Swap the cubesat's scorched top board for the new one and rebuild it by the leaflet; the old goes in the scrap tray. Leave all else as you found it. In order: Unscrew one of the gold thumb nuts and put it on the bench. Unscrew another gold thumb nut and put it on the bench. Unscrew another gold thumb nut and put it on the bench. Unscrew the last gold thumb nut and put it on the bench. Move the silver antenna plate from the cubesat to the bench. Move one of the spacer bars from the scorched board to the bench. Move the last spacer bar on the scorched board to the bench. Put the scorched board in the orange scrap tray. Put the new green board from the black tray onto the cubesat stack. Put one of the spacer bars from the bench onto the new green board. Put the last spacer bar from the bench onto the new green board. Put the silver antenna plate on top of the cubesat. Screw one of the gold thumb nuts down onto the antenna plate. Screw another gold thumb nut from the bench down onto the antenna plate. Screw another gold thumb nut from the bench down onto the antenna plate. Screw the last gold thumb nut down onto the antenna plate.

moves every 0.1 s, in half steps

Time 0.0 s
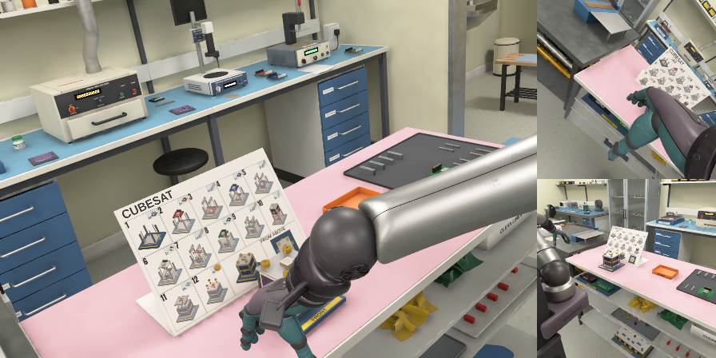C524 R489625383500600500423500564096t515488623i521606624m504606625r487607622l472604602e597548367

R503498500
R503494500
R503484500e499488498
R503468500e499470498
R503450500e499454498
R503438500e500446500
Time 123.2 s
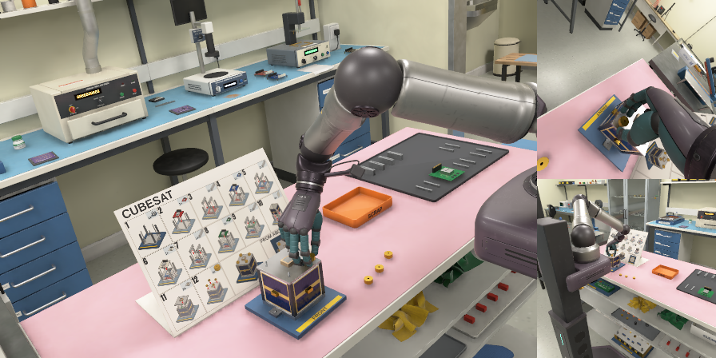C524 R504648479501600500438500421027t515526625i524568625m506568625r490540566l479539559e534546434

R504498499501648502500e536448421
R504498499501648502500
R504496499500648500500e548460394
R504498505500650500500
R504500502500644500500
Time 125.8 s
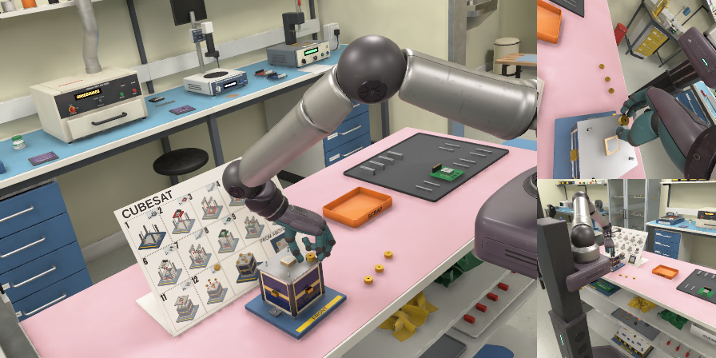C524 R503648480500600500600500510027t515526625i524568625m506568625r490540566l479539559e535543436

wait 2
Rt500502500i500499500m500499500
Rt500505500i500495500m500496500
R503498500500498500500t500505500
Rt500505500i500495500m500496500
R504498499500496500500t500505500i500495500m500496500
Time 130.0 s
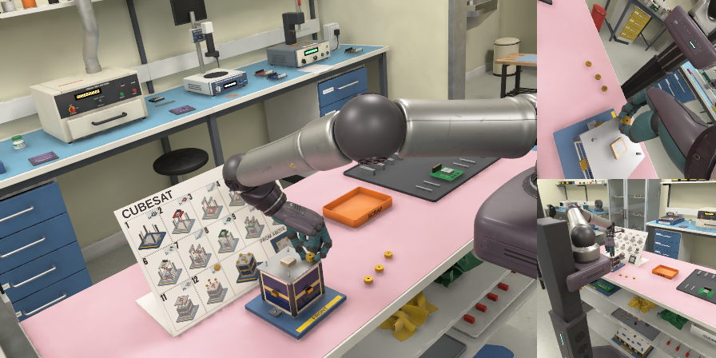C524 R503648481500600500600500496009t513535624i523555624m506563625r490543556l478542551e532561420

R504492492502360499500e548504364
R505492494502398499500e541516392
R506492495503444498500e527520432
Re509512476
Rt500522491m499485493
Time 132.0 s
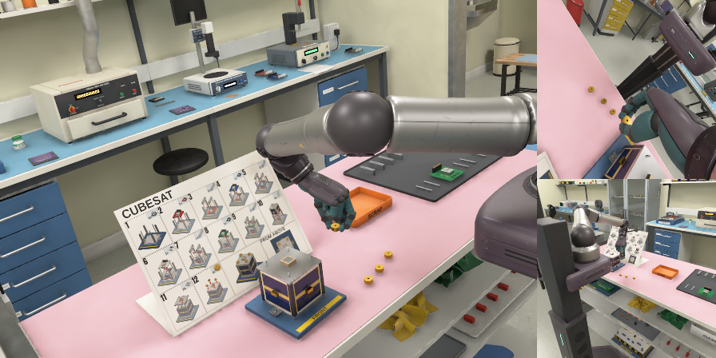C524 R521644502500600501590500456008t513536624i523554624m506564625r490543556l478542551e529563436

R570554580498624501500e507514660
R569556578498624501500e520506657
R569556578498626501500e532504649
R568556577500626500500
R566556578501624502500
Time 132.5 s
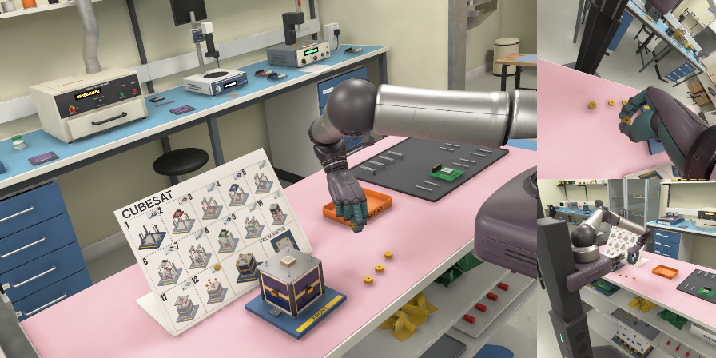C524 R535656519501600499518499402008t514536624i523554624m506564625r490543556l478542551e533566468

R569556578501624502500
R568556577501624502500
R564556572501616502500
R555554564501602502500
R542548546500574500500
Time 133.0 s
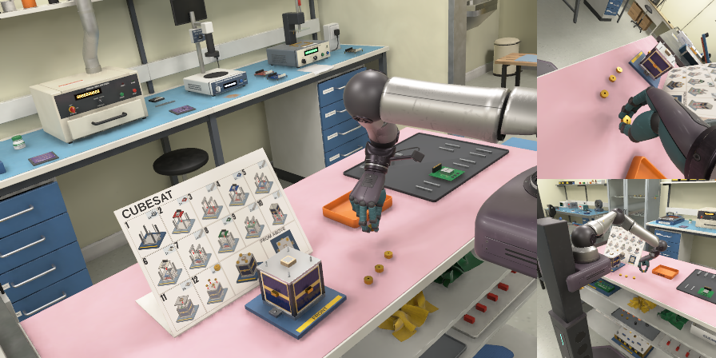C524 R548669535500600499435499424008t514536624i523554624m506564625r490543556l478542551e543569489

R526540528502546499500
R513534510503522500500
R505528504t502517494i499498499m500484492
R503518500t502514496i499500500m500485493
hold
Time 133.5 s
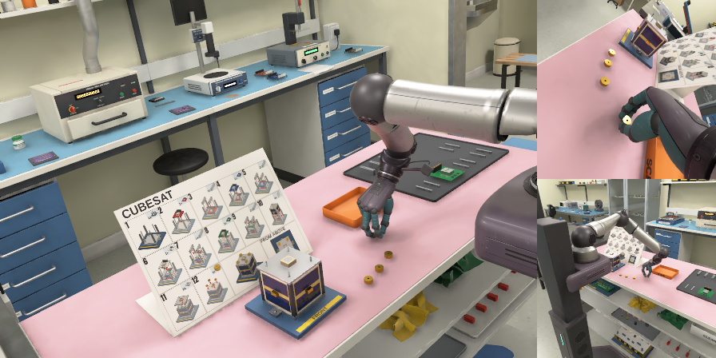C524 R552676539500600500421500439008t514536624i523555624m507563625r490543556l478542551e546572494

R502502499t501515495m499486494
hold
R502500499500500500500
hold
Rt500508498m499493497
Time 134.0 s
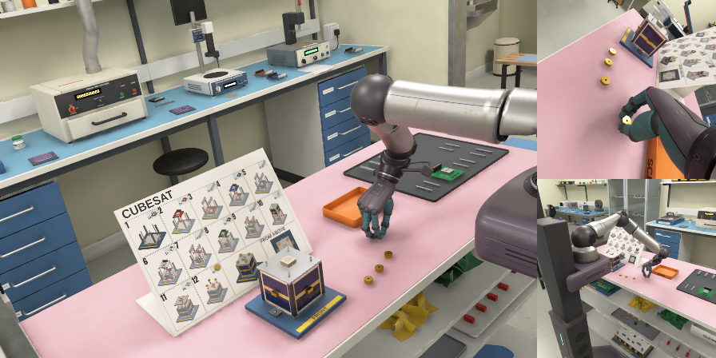C524 R552676539500600500421500439009t515535624i523555625m506563625r490543556l478542551e546572494

Rt500499500i500499500m500499500
Rt500498500i500502500m500502500
Rt500496500i500505500m501504500
R502494499t500489500i501514501m500510500r500499502l500499501e496502495
R502484499t500487500i500516501m500511500r500497503l501497503e496496495
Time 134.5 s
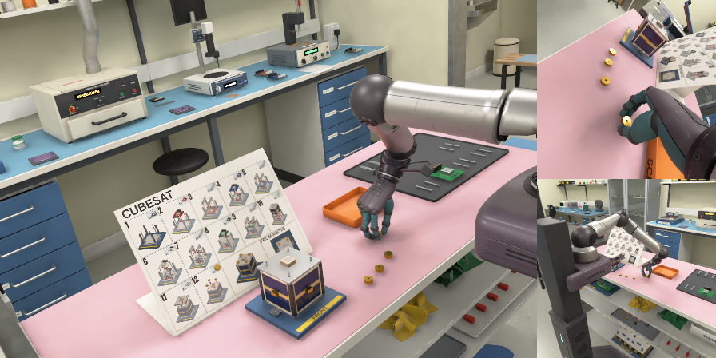C524 R551676539500600500421500439024t514528625i523564625m506570625r490542557l478542551e546572494

R499472496i500510500m500506500r500498506l500499504e494490492
R493462490t501497500m500498500r500499504l501498504
R478454474500498500500r500500503l501499506
R454444452r500500502
R433434430500496500500t500501500r500500502
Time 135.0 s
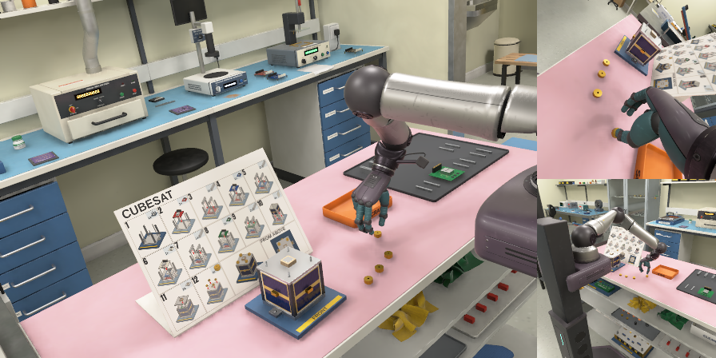C524 R546667534500600500421500438033t515522625i523570625m506571625r490541562l479539559e542567488

R419428418500494500500r500500502
R414426412r500500502
R414426412498494501500r500500502e473438398
R414426412498494501500r500500502
R414426412500494500500
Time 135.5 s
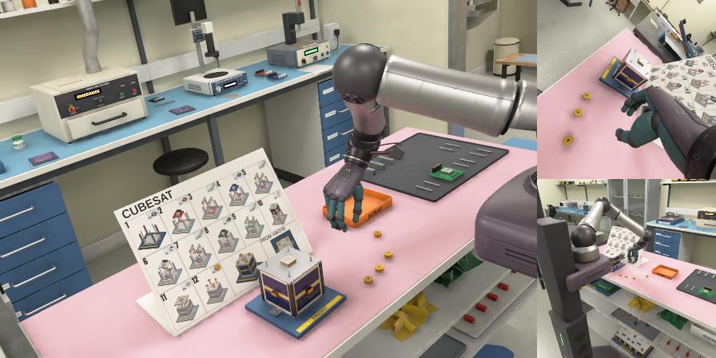C524 R527651515500600500424500435033t515523625i523570625m506571625r490540565l479539559e536552467

R413432410499494498500
R410442407499494498500
R409456406
R404472402498494501500e501478412
R404484402e500490417
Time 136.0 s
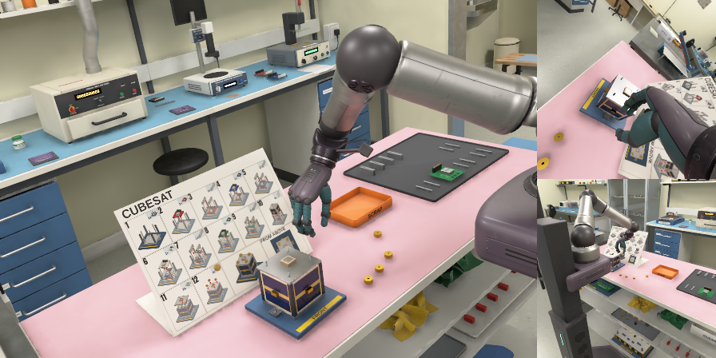C524 R507641495501600500427500432033t515523625i523570625m506571625r490540566l479539559e536542447

R404490402500494503500e500498423
R416492415501496502500
R438492434
R463496460500498500500
R484496482
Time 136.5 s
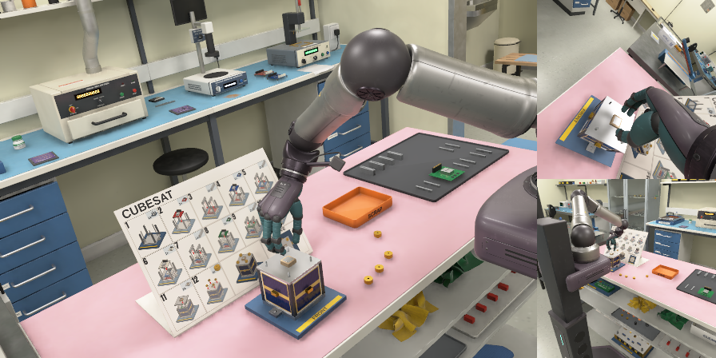C524 R492640480500600500428500430033t515523625i523570625m506571625r490540566l479539559e536541434

hold
hold
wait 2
R502512499
R503526498
R503536498
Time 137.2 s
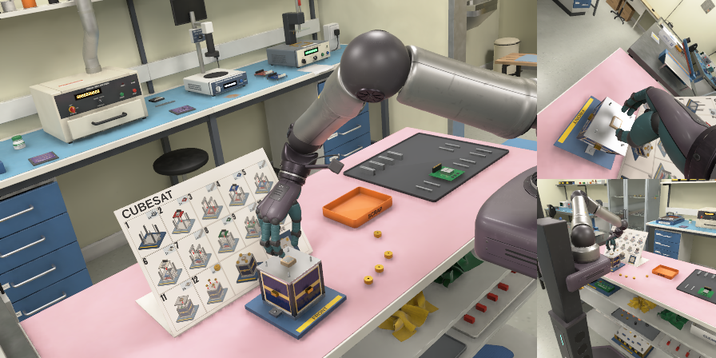C524 R492642480500600500429500430033t515523625i523570625m506571625r490540566l479539559e536542434

R503536498
R502532499
R502526499
R502516499
hold
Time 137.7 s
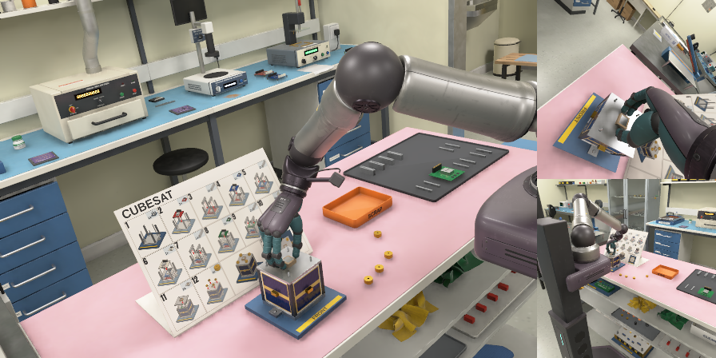C524 R492649480500600500429500430033t515523625i523570625m506571625r490540566l479539559e534546435

hold
Rt500505500i501497501m500495500
hold
Rt500506500i500496500m500495500
Rt500506500i500494500m500495500
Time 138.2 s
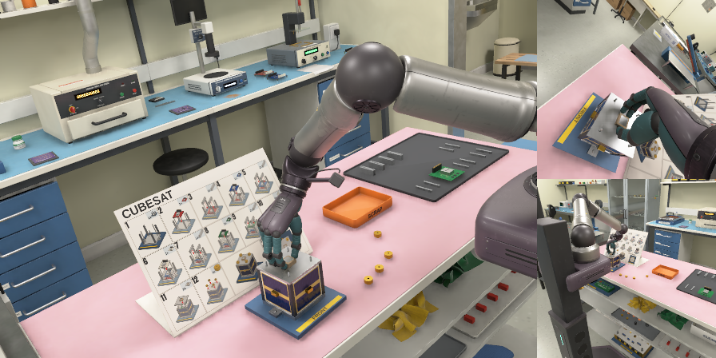C524 R491649480500600500429500430026t515526625i524568626m506566625r490540566l479539559e534546435

Rt500505500i500494500m500495500
Rt500506500i500495500m500499500
Rt500502499i500498499m500498499
Rt500509497i499496498m500496498
Rt501514496i499493498m500493497r500500497l500500498
Rt501518495i499491498m499491497l501500497
R504500499i499491498r500500497
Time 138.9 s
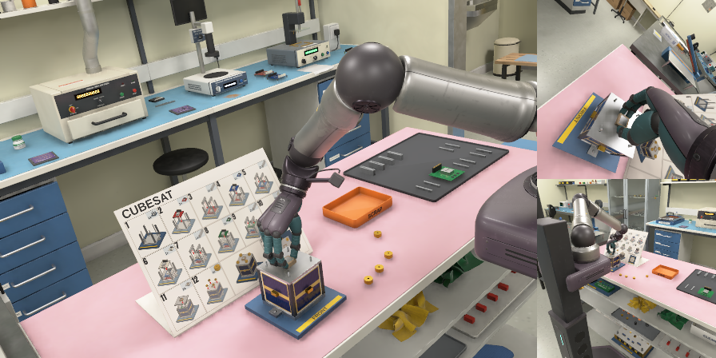C524 R491649479500600500429500430020t515528624i524564626m506564625r490540563l479539557e534546435

R506490501r500500497l501501497
R506478501r500500497
R504464499m500492497l500500498
R504454499r500500497l500500498
R504452499
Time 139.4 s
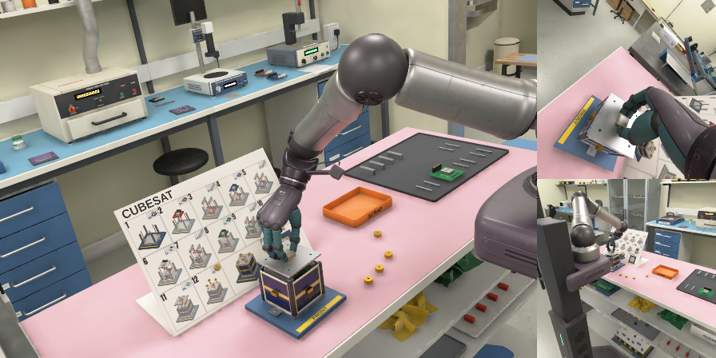C524 R492643479500600500429500430020t515529624i524564626m506564626r490540559l479540554e535543434

R505452504
R518460517r500501498l500501498e507484502
R538472537e503492518
R565490566e498500541
R584502589r499501499l500501499e495508564
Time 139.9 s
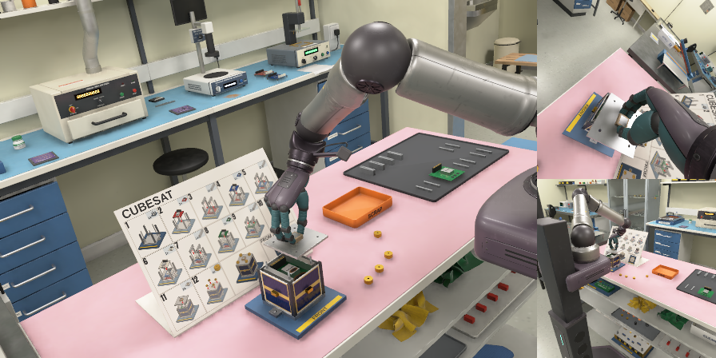C524 R498637487500600500429500430020t515529624i524564626m506564626r490541557l479541552e537539436

R598510604
R602516606
R594530595r500502499
R581550582
R559584558e487566572
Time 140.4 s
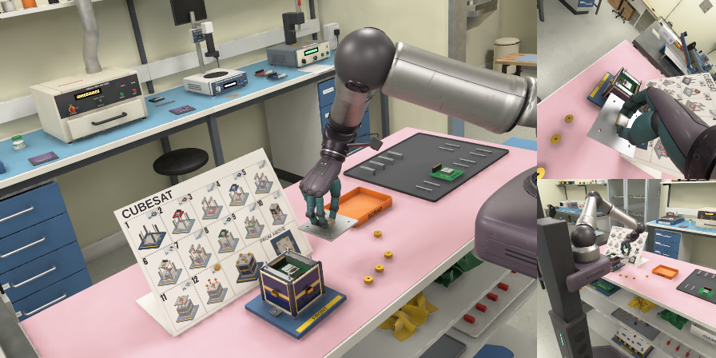C524 R518644507500600500429500430020t515529624i524564626m506564626r490543556l478541551e536544455

R540614540e482584563
R525630524e482594553
R520626517
R516600511
R509572506
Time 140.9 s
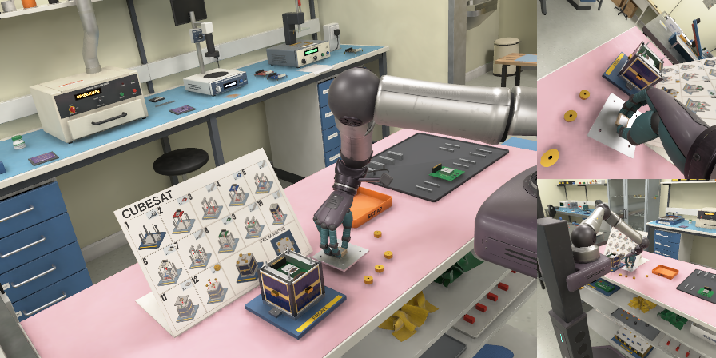C524 R522669512501600500429500430020t515529624i524564626m506564626r490543556l478541551e533562467

R506546501
R503532500
R503518500
R503508500
hold
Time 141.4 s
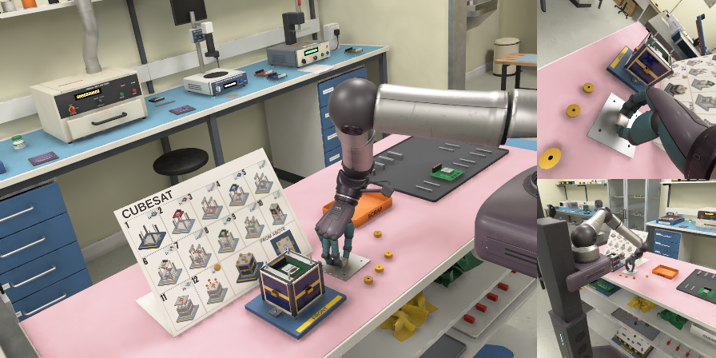C524 R522675513500600500429500430020t515529624i524564626m506564626r490543556l478541551e533567469

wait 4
R503498498
hold
hold
hold
R502500499t502513497i499493498m500494498
Rt501504499i500498499m500498499
Rt500499500i500501500m500501500
R503498500t500497500i500504500m500503500
R503492500t500495500i500505500m500505500
R503482500t500495500i500507500m500507500r500498503l500500503
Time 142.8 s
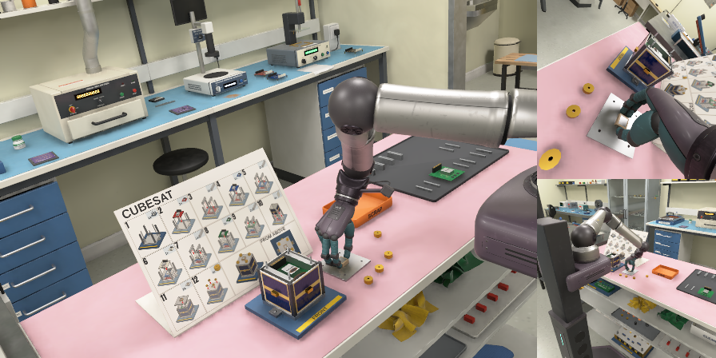C524 R522675512500600500429500430028t515524625i524568626m507568626r490543556l478541551e533566469

R503468500t500497500i500504500m500504500r500499503l500499503
R503460500r500498507l501498506
R503460500t500501500r500499503l500499504
R503466500l500500503
Rr500500502l500500502
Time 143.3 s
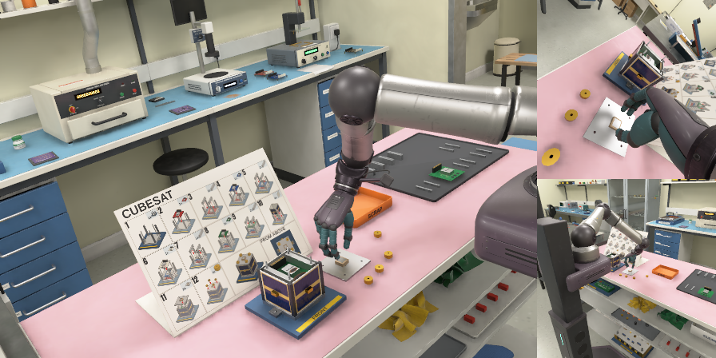C524 R522667512500600500429500430033t515523625i524571626m507571626r490541561l478540557e533561467

hold
Rr500500502
Rr500500502l501500501
Rr500500502
hold
Rt500499500i499501500m500499499
Rt500492501i498510502m499491494
Rt500479501i496523501m498480479
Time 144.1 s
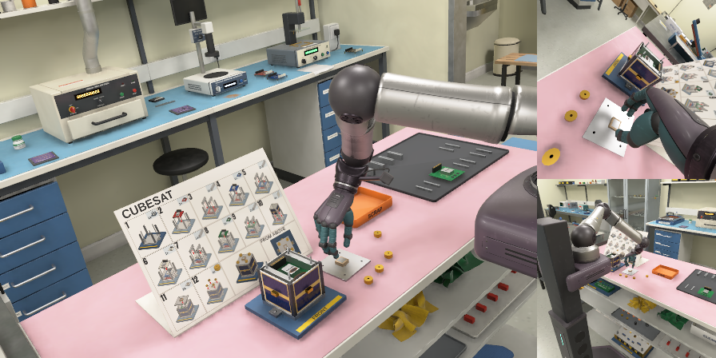C524 R522667512500600500429500430037t515519625i523577627m506565622r490541565l479540559e533560467

Rt500470499i494530498m499475461r500499501l500499501
Rt500472497i494525496m501483459
Ri495514497m501495474
Rm501498490
Rm500499495
